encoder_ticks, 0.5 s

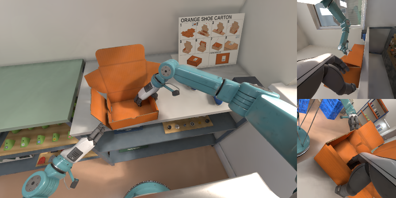R joints 66 27 -69 81 81 -64 -56, 523 -72 822, 17 -8 -98, -11 99 -10, 61, tips 15 10 124, 20 87 125, 4 84 125. L joints -21 16 2 115 111 -39 -134, 396 164 834, 84 -29 -47, -10 76 -65, 43, tips 15 -19 124, 21 -75 126, 3 -78 126. Torso joints 282. Base. Head -10 52. Camera 150 -13 1330, 61 -11 -79, -17 -99 0
2800,2351,1262,2967,2969,1324,1412,61,15,10,124,20,87,125,4,84,125,1814,2229,2073,3362,3313,1607,520,43,15,-19,124,21,-75,126,3,-78,126,282,0,0,2048,1935,2640

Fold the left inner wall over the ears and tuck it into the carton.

2799,2345,1249,2955,2952,1321,1414,61,15,9,124,21,84,126,4,84,125,1746,2188,2146,3346,3384,1527,410,42,15,-19,124,21,-75,126,4,-76,126,282,0,0,2048,1937,2640
